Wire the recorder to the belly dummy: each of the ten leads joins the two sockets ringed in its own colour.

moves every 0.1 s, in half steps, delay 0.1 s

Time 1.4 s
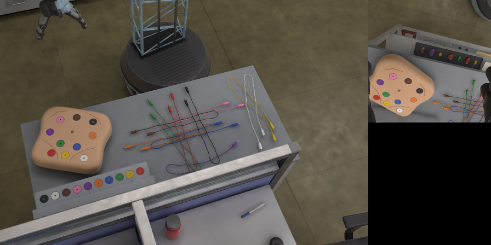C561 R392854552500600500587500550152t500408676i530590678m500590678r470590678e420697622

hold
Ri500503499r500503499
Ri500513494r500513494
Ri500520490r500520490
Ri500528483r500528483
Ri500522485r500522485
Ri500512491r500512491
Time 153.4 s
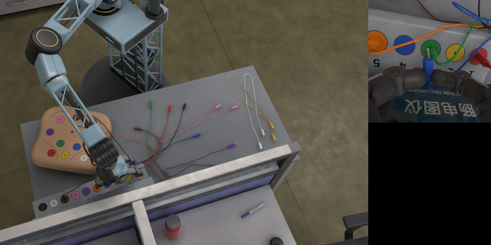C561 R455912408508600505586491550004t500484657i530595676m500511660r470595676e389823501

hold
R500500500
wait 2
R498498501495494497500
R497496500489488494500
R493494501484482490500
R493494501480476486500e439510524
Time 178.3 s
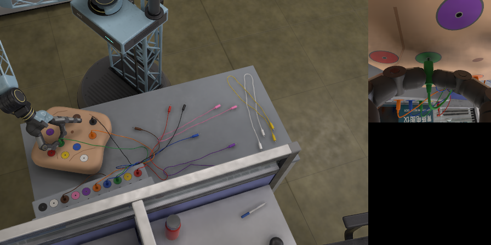C561 R391926455557578475550492586006t500484658i530614666m500512659r470614665e312843576

R500518503i500492505m500473482r500492505
R501520502i500492505r500492505
R501524502
R501522502i500492505r500493504
R501522502498498501500
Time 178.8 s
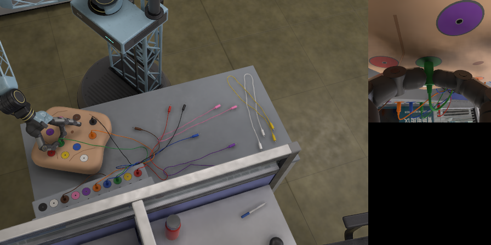C561 R391928455557578475550490586006t500484657i530611668m500513659r470605672e312843576

hold
Rm500472481r500496502
hold
R503516503
R503512503t500517490i500494504m500473483r500498501
R503506500t500508496i500496502m500486493r500499500
R503502500t500500499i500501500m500499500r500501500
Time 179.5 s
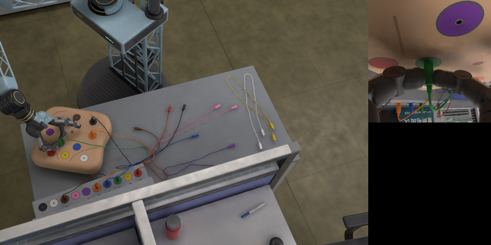C561 R391928455557579476550490586006t500484657i530611668m500512659r470598675e312843576

R503500500t500499500m500500501
Rm500501500
Rt500499500i500501499
Rt500498500m500501499
Rt500496499m500503499
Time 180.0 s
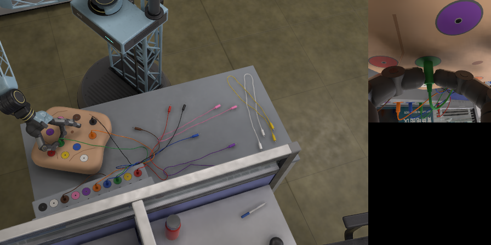C561 R391927455557579476550490586010t500482657i530610669m500515660r470599675e312843576

Rm500503499
hold
R500502500t500500501m500501500
R497496503t500501500i500503497
R492484507i500503497
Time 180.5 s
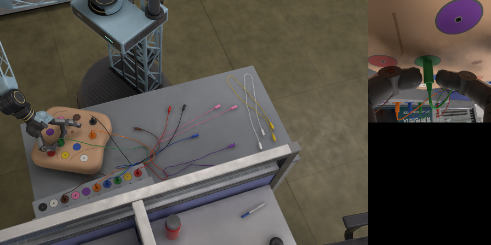C561 R391927455557579477549490586015t500479657i530609670m500517659r470599675e312843576

R487462509498504504500t500501500i500504496
R487434509502510509500i500509493r500504497
R503422513510516515500t500500501i500508494m500501501r500512493e515404508
R532428522515522521500i500517487r500514491e525404492
R562442529521526524500r500514490e533406477
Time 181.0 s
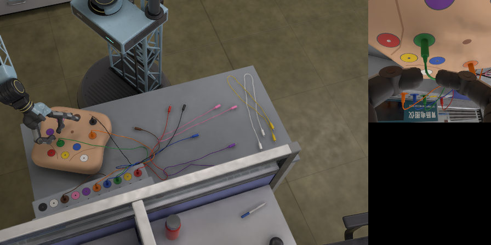C561 R391913458547585475559491580015t500479658i530612667m500518660r470609670e314826578

R584464533521526524500i500511491r500510492e550394454
R599484536522526523500r500512491e569382436
R609498541524526522500i500504496r500509493e587382423
R617500544525526520500e600390414
R621502546524526519500i500505496r500502498e607406410
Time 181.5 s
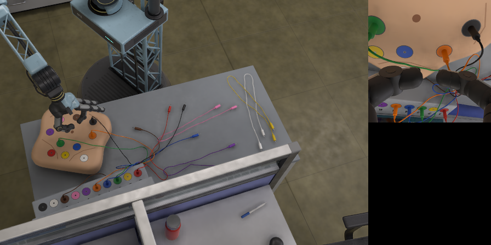C561 R412908467525595483576491564016t500479658i530621660m500518660r470623658e327802567

R624502546524526516500e606428409
R624504546525528513500e593462409
R626510548523528512500i500501499e589478413
R624516549519530507500e593482417
R624524549514530504500e595482426
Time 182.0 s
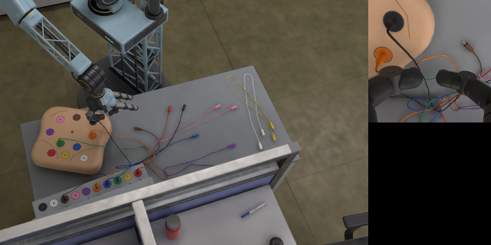C561 R443910480510599498591492541016t500479658i530625657m500518660r470624657e353786545

R624528549510530502500e594486432
R623538550506530500500e595490436
R618544548502530499500e599492441
R610550548499528498500e600496445
R602552544499528498500e602504447
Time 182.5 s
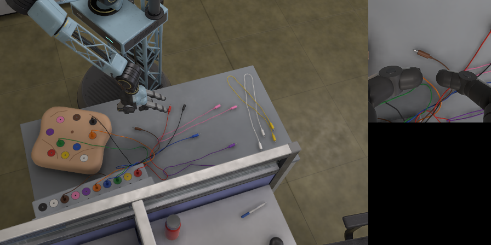C561 R477921494508600501599492513016t500479658i530625657m500518660r470624657e385782525

R598554540499526498500e602510449
R593556541500526497500
R586554539500524497500
R577550534499522498500
R567550529500520500500e588524467
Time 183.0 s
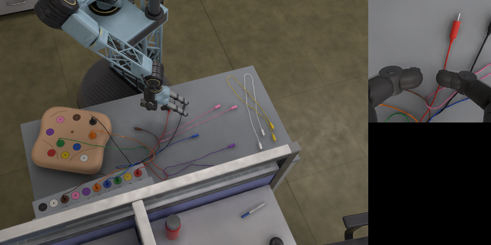C561 R500935504508600499599492490016t500479658i530625657m500518660r470624657e412785514

R559554526500520500500e578530467
R537550515499516498500
R514538507499510498500
R500520503
hold
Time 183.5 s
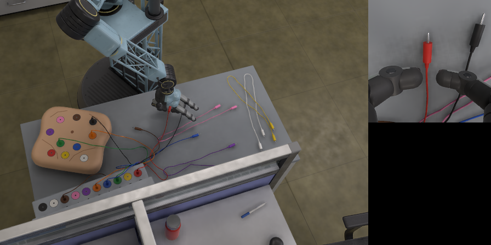C561 R508946508508600498597492478016t500479658i530625657m500518660r470624657e425791508

R500500500
hold
R499500498500502500500
hold
R500502503
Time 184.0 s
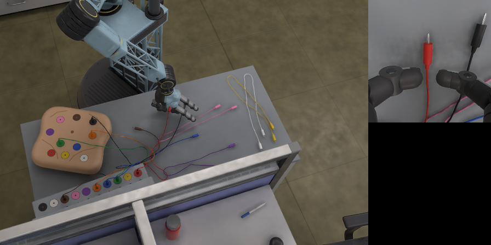C561 R508946508508600498597492478016t500479658i530625657m500518660r470624657e425791508

R501508510
R502516514
R505524515
R504524510
R501520504
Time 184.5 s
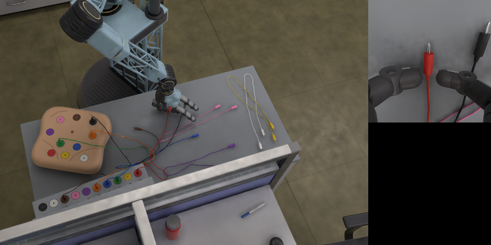C561 R509950510508600498597492478016t500479658i530625657m500518660r470624657e428793507

R498512501
hold
hold
Rt500500501m500498500
Rt500503501m500495500
hold
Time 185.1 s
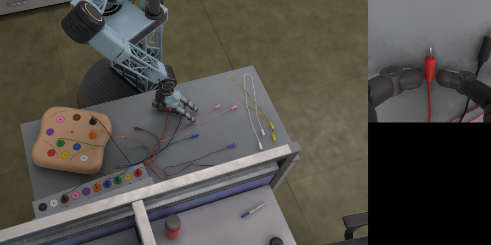C561 R508951510508600498597492478013t500481656i530625657m500517660r470624657e429793507

Rt500503501m500495500
Rt500503501m500499500
Rt500500501i500498502m500496497r500499501
Rt500503499i500494505m500491495r500493506
Rt500505497i500493506m500487492
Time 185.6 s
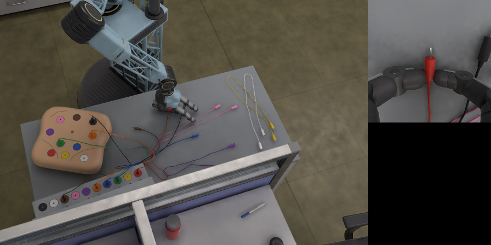C561 R508951510508600498597492478007t500484656i530623658m500513660r470623658e429793507

Ri500493506m500488493r500492506
Rt500504499i500492506m500490496r500492506
Rt500502500i500492506m500495498r500492506
Rt500501501i500497502m500496499r500492505
Ri500498501m500495498r500496503
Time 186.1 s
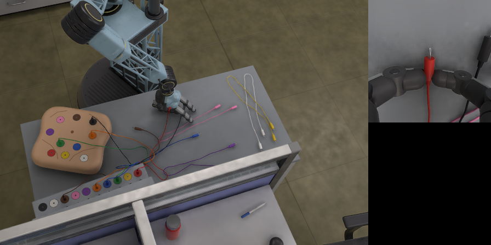C561 R508951510508600498597492478006t500484656i530612667m500513660r470612667e429793507

R501504502t500502500m500494497r500498501
Rt500503499i500498501m500493496r500498501
R500496500i500497501m500492496
R500482500t500504499i500498501
R496460498t500503499m500494497r500499501e476476515
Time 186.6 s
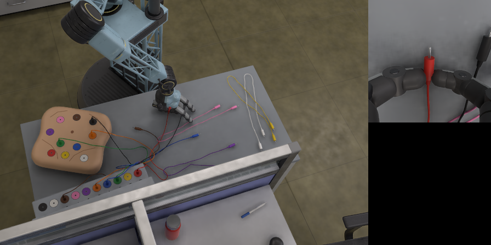C561 R509950510508600498597491478006t500483657i530609669m500512660r470609668e428792507

R487438490500498500500t500502499i500503499m500495498r500502499e458464525
R468432478500494500500i500504498r500504498e438462529
R449440465500486500500i500504497r500504497e420472527
R431448451500480500500
R417450440500476500500
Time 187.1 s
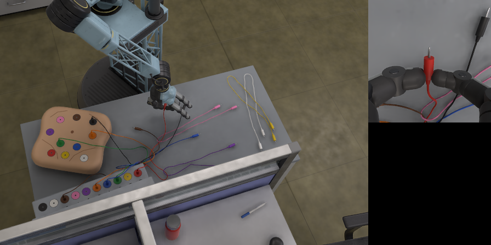C561 R499935503509600498599491486006t500483657i530613666m500512660r470613666e412784514

R407448432500474500500e384498534
R403446428500474500500i500502499r500502499e381506537
R401444425501474502500e388510539
R400442427501472502500
R399444426500472500500
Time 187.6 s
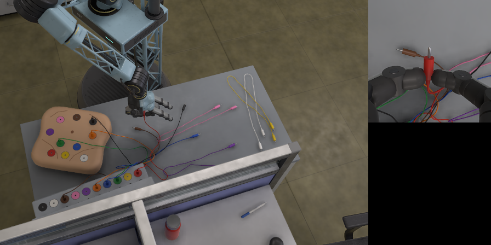C561 R475921485509600501599491510006t500483657i530616664m500512660r470616664e383785524

R399446426500472500500e415516539
R398448427500472500500e421520537
R392454430497472500500e425520538
R386462432490474498500e421520547
R381472436483474493500e414526556
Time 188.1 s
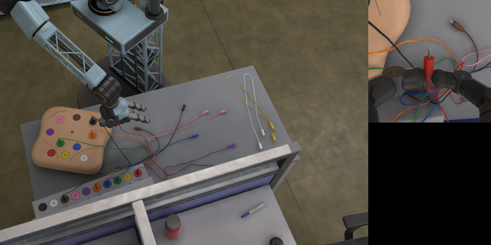C561 R448908467510599501593490535006t500483657i530616664m500512660r470616664e361790534

R380480440478472487500e413522567
R379490446476474484500e407532575
R380496453473476481500e398554580
R383504459470476478500e389584583
R385508459471478475500e390602584
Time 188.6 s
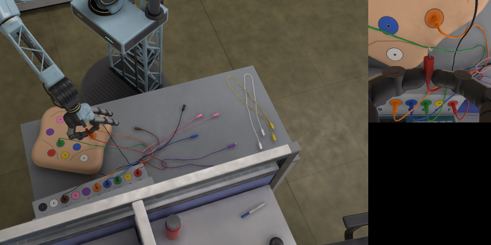C561 R421905454525596486582487555006t500483657i530616664m500512660r470616665e342798548

R396510465473480475500e404616575
R406510468476482476500e420622566
R411508471479482476500e433628557
R411508471479484476500e447632549
R410508469481484474500
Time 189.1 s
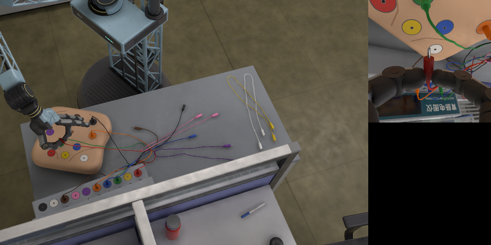C561 R394907444550582473566483573006t500483657i530616664m500512660r470616665e316834568

R426516472481484474500
R454530477482482473500
R484544485484482472500
R512552492486482475500
R528552499489486481500
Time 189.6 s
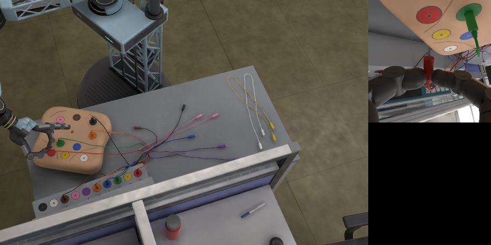C561 R385915439572563473549481585006t500483657i530616664m500512660r470616665e313866571

R527546503494492490500
R511536504
R501520502
R501508502500500500500
Re502508499
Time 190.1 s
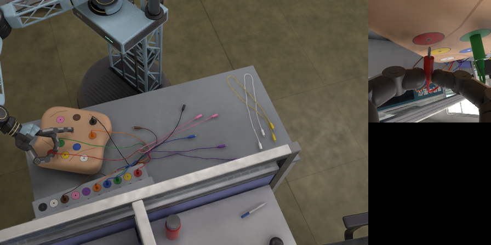C561 R388923439576559474545481587006t500483657i530616664m500512660r470615665e314874571

hold
hold
R496506501
R491510502
R490512504
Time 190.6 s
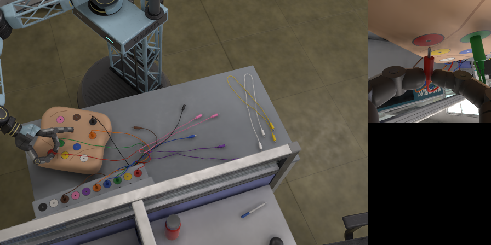C561 R388924439576559474545481587006t500483657i530616664m500512660r470615665e314876571

R494510505
R497506505
R498502501
hold
hold
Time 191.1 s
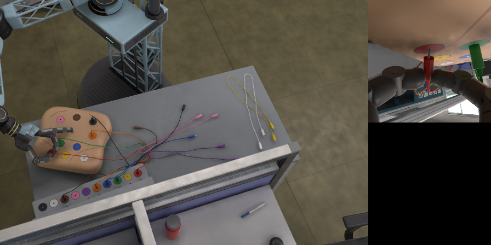C561 R387925440576559474545481587006t500483657i530616664m500512660r470615665e314876572

hold
R495500504498500501500
R492498507497500503500
R489496509497500505500i500499500r500499500
R488496510498498510500i500499501r500499501
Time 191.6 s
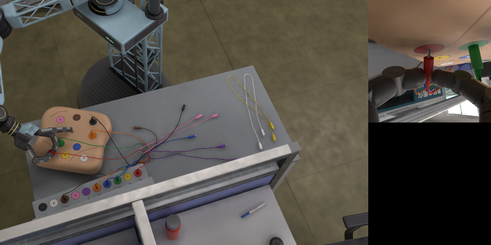C561 R386925441575560473545483588006t500483657i530616664m500512660r470615665e314876573

R486494512500498516500t500503499i500499501r500499501
R488494513503498521500i500498501r500498501
R489496512505496524500t500504499i500497502m500494497
R492498509505496524500t500505498i500496503m500493497r500496502
R494498505504498517500i500492505m500494497r500492505
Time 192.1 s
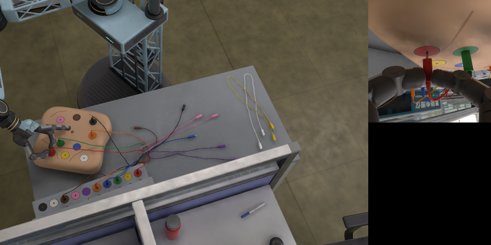C561 R382924444564573476545490589005t500483658i530612667m500511660r470612667e312862573

Rt500504498i500492505r500492505
Ri500492505r500492505
Ri500492504r500492505
Rt500505498i500494503m500492496r500493504
R498500501501500504500t500507496i500497501m500489494r500497502
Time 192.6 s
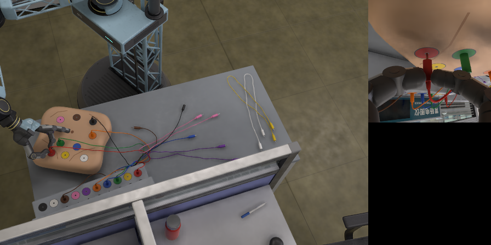C561 R382924444561575477546490588005t500483658i530600674m500511660r470600674e312859572

R497502503502500509500t500508496m500488493
R498506501504498507500t500509495i500501499m500487492r500502499
R498510501t500507496m500490494r500501499e502500496
R498508501501500502500t500502499i500500501m500496498r500499500
Rt500499500i500499501m500501500
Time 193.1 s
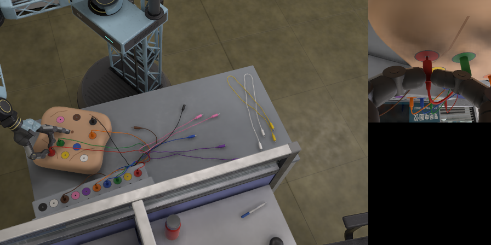C561 R381925444558578478545491589005t500483658i530600673m500511660r470600674e313857571

hold
Rt500498500i500499500
Rt500497500i500506497m500504500r500506497
Ri500516490m500505500r500516491
Rt500499500i500516490r500519488
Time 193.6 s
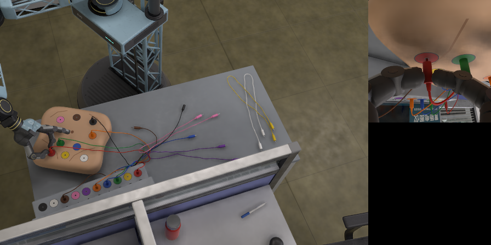C561 R381925445558579478546491589011t500481658i530605671m500515660r470605671e313857571

Ri500516489r500516489
Ri500512491r500511491
R502500499i500508493r500507494
R506504495i500505496
R510506494t500502500m500498500r500503498
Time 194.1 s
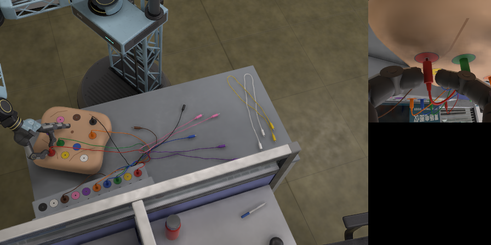C561 R382925444558579478546491589013t500480658i530623658m500517660r470623658e313857570

R509506495t500505500m500495500
Rt500505500m500495500
Rt500501500m500498500
Rt500505496i500498502m500490494r500499500
Rt500512492i500495504m500480486r500496503
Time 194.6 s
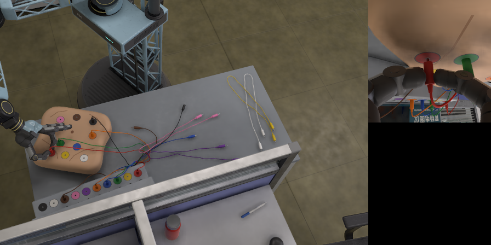C561 R383926443558579478546491589008t500483658i530624657m500514660r470622659e313857569

Rt500517488i500492507m500473480r500493506
R500504500t500517489i500492506m500475482r500493505
R500508503t500518489i500492506m500474483r500495504
R500514503i500492506r500495503
R500518503i500492505r500494504
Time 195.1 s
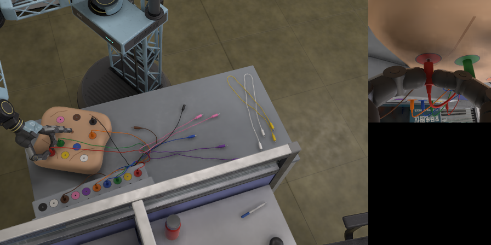C561 R383927443558578478546491589006t500484658i530613666m500512659r470611668e313857569

R500520503i500492505
R501522502i500492505r500494504
R501520502
hold
R501518502m500473482r500499500
